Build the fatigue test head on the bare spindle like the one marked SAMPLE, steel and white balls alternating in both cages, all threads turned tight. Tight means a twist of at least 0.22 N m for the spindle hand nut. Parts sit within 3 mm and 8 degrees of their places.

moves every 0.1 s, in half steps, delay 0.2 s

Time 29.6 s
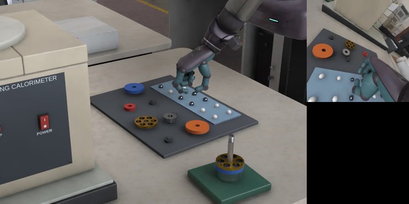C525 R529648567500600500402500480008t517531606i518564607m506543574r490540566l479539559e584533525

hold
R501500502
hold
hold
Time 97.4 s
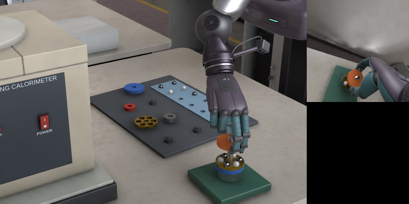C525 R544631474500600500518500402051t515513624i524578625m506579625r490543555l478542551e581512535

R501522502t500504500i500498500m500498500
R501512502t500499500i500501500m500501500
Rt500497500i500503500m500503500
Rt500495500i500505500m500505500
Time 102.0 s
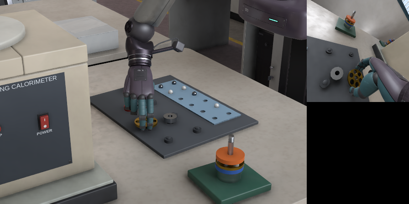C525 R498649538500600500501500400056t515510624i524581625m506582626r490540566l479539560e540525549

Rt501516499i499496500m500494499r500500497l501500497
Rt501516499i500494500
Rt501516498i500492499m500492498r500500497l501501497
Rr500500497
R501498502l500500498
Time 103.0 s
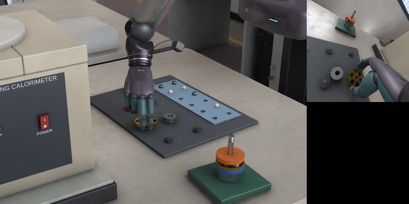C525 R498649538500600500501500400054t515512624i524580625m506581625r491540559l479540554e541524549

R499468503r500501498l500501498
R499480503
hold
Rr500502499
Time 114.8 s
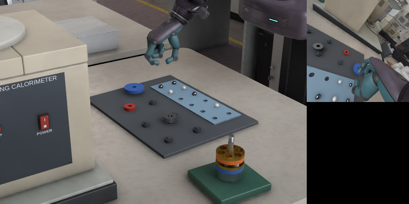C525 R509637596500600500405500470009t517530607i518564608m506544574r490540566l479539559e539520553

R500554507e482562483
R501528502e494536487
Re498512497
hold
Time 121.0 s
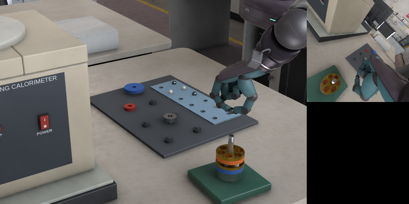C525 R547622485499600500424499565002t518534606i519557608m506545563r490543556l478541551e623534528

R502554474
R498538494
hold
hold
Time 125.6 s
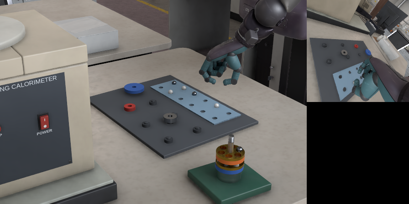C525 R547638560500600500404500528008t517530607i518564608m506544574r490540566l478539559e623515536

R502562518e448560460
R500536507
R499516503
hold
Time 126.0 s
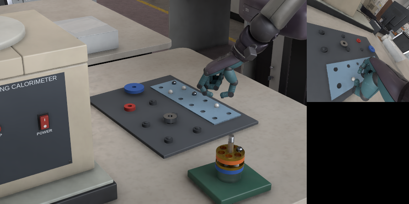C525 R547649564500600500403500523008t517530607i518564608m506544574r490540566l478539559e612526528

hold
hold
R501508502
R499518503t500505500i500494500e489518490
R499524503e485524488
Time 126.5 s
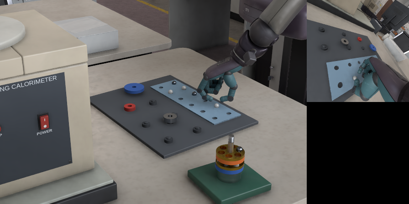C525 R547650564500600500403500523008t517530607i518564608m506544574r490540566l478539559e612526528

R499520503i501494500
R500514500i501494500
R500508500t500497500i500497500
Rt501499498i501497498r500500499
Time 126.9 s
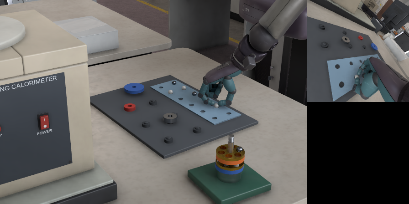C525 R547654565500600500403500524002t517534607i518558609m506544574r490540566l478539559e609530526

Rt501503497i501496496m500500497r500500497l500500498
Rt501506497i501495497l501500497
Rt500505498i500496498m500500497r500500497
R499498503m500500497r500500497l501501498
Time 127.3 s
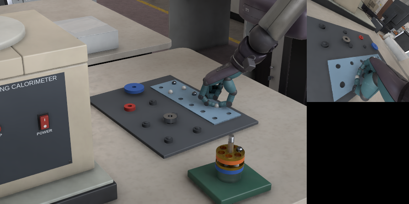C525 R547654564500600500403500524002t518533606i519557608m507544572r490540564l479539557e609530526

R499496503i501495497m500500497r500500497l501500498
R499490503m500500497r500500497l500500498
R499484503m500500497r500500497l500500498
R501480502m500500497l500500498
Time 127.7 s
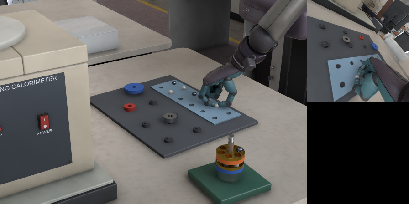C525 R547654564500600500403500523002t518534606i518557608m507544568r490540561l479540555e609530526

R501476502m500500497r500501497l500501498
R501474502
R499474503i501494497m500501497l500501498
R499480503
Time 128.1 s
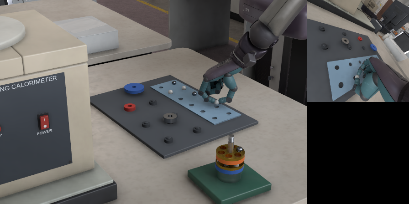C525 R547650564500600500403500523002t518534606i518557608m507544565r490541557l479541552e610526528

Rr499501499l500501499
hold
hold
Rr500502499
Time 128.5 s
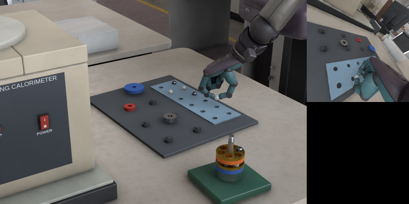C525 R547648565500600500403500523002t518534606i518557608m507545563r490542556l478542551e611523529

hold
R500484500500498500500
R499458496
R501428480498494501500
R501408458498492501500
R500406431500488500500
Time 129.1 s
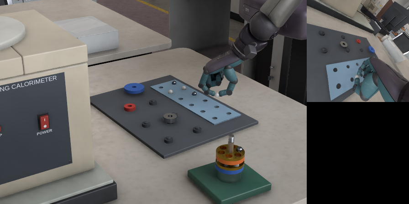C525 R547642563500600500403500522002t518534606i518557608m507545563r490543556l478542551e614517532

R500414405500486500500
R498430384500486500500
R498448372500486500500
R496462366500486500500
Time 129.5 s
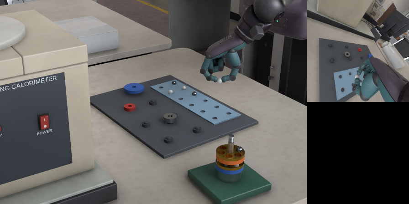C525 R547628549500600500401500515002t518534606i518557608m507545563r490543556l478542551e629508545

R496474364500486500500
R497482361498486501500
R496488359498486501500
R496492359498486501500
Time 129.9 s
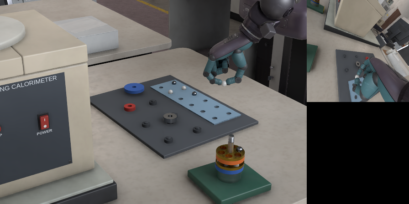C525 R546623527500600500400500507002t518534606i518557608m507545563r490543556l478542551e637512546

R494492360500486500500
R497494361500486500500
R497496361500486500500
R496510371497486499500
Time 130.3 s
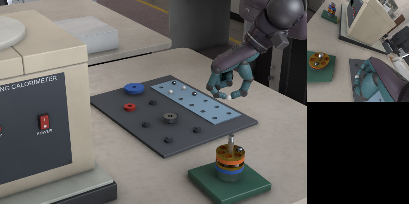C525 R546622503500600501400500499002t518534606i518557608m507545563r490543556l478542551e636519541

R495530391497488499500
R496548421
R496558454500496500500
R498548479
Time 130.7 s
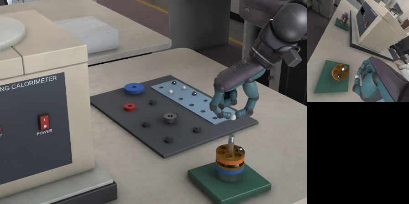C525 R545625483500600500400500493002t518534606i518557608m507545563r490543556l478542551e632527534

R498530494
R500512500
hold
hold
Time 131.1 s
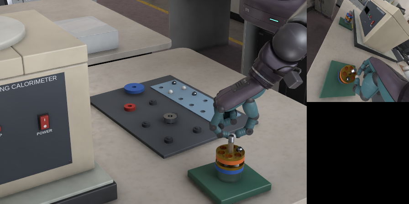C525 R545632480500600500400500492002t518534606i518557608m507545563r490543556l478542551e630532532

hold
R501506502
R500514500
R499520498
R497518499
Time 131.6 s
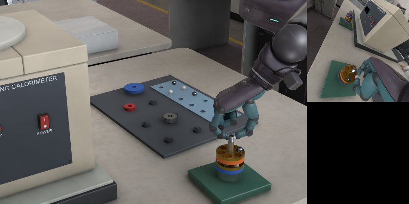C525 R545633480500600500400500492002t518534606i518557608m507545563r490543556l478542551e630533531

R498514501
R499508503t500503499i501496498
R501506502t500501499i500498499
R501504502t500499500i500501500
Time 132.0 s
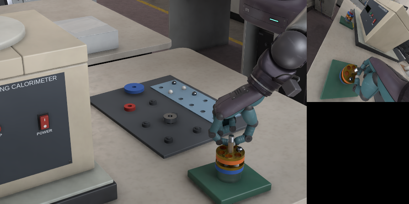C525 R544636480500600500400500492002t518534606i518557608m507545563r490543556l478542551e630535531

Rt500496501i499503500
Rt500496500i500504500
Rt500498500i499504500m500500501r500499501l500500501
Rt500501500i500503500m500499505r500498504l500498504
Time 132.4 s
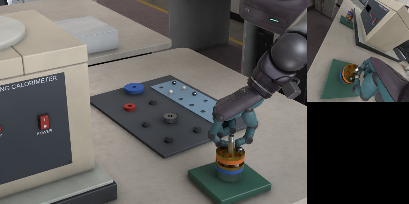C525 R544637480500600500400500492007t518530607i518560608m507545563r490543556l478542551e630536530

Rt500501500m500499506l500499503
Rm500500506r500498506l501498505
R501482504t500499500i500501500m500500506r500499504l500500503
R502454506t500499500m500500505r500500504l500500503
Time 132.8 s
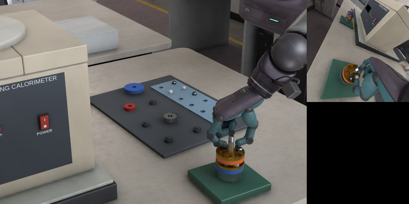C525 R544637480500600500400500492007t518531607i518563608m507544569r490541560l478540555e630536530

R502428521498496501500r500500503l500500502
R498414544500490500500
R494426578500480500500m500500501r500500502
R488454609500470500500l501500501
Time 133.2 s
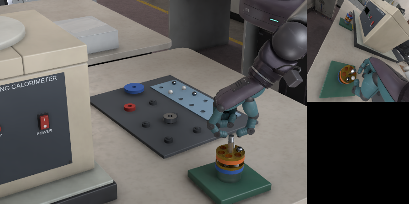C525 R544626484500600500401500489009t518530607i518564608m507544573r490540565l478540558e631528534

R486482631500462500500r500500501
R484498642500460500500
R483504645500458500500l500499501
R484506647500458500500
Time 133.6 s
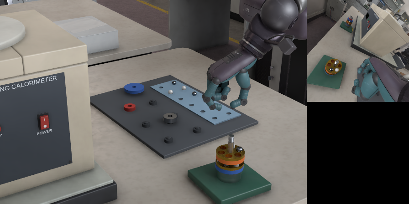C525 R542622504500600500405500469009t518530607i518564608m507544574r490541566l479540559e623508542

R483506645500458500500
R485504644500458500500
R484506642500458500500e355456552
R485506641499458498500e363474547
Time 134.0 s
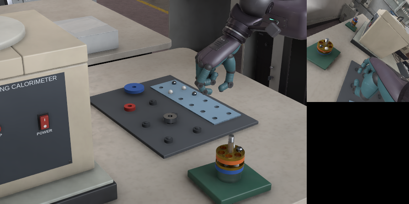C525 R539623526500600501414500449009t518530607i518564608m507544574r490540566l478539560e598492550

R486510643499458498500e366494540
R486516643499458498500
R486524643499458498500
R487532640499458498500
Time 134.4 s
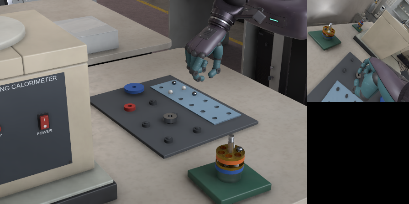C525 R536625549499600500429500430009t518530607i518564608m507544574r490540566l478539560e576490557

R487544637499460498500
R489558632499460498500e336604519
R490574616499460498500e342626518
R493586591499462498500
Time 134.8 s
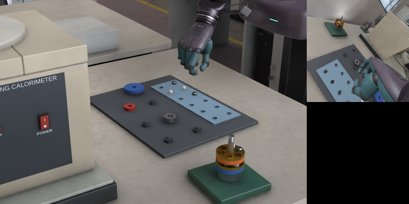C525 R533632571499600500447500415009t518530607i518564608m507544574r490540566l478539560e549501560

R496588563500470500500
R500580536500480500500
R501560516
R502534506500496500500
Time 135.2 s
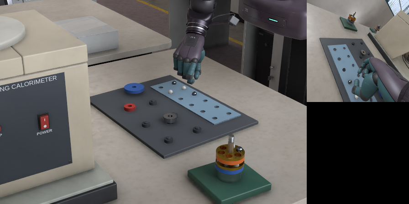C525 R532646584500600500464500407009t518530607i518564608m507544574r490540566l478539560e529522563

hold
hold
hold
R501508502
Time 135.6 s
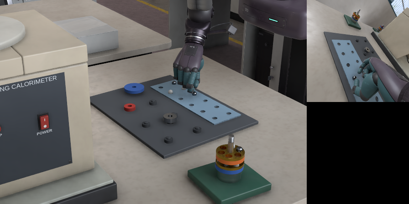C525 R532650584500600500465500406009t518530607i518564608m507544574r490540566l478539560e527527564

R502516503t500505500i501495500
R502520503
R501518502i500494500
R501514502t500502500i500494500
Ri500495500
